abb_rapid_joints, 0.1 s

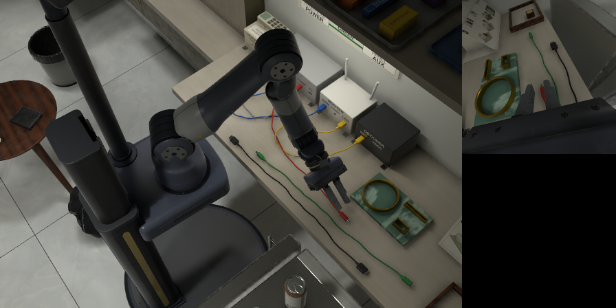R joints 24 56 107 77 -46 -21, 392 -319 69, 4 -79 -61, -100 -5 0, 21. Torso joints 536. Camera -165 -816 1418, 24 51 -83, 84 -54 -9
MoveAbsJ [23.9,56.3,107.3,76.7,-46.5,-20.6], vmax, fine, tool0;
g_MoveTo 20.7;
Set_torso [535.5];

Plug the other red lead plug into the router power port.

MoveAbsJ [23.9,57.6,106.9,75.6,-46.9,-18.7], vmax, fine, tool0;
